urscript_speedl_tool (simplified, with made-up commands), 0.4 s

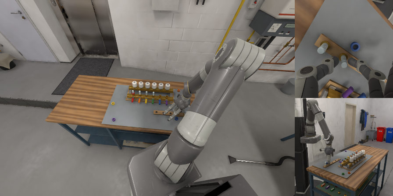R 258 801 508, -7 100 -3, -87 -7 -48, 22, tips 0 -24 175, 30 124 158, 0 21 177, -30 125 157. Base. Head -22 51. Camera 861, 0 77 63, 100 0 0

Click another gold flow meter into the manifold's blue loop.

speedl(in_tool([0.000, -0.001, 0.001, 0.00, 0.00, 0.00]), a=5)
rq_move(237)
set_thumb([0.000, 0.013, -0.001])
set_index([0.000, 0.000, 0.000])
set_middle([0.000, -0.018, -0.001])
set_ring([0.000, 0.000, 0.000])
set_base([0.000, 0.000, 0.000])
set_head([0.00, 0.00])
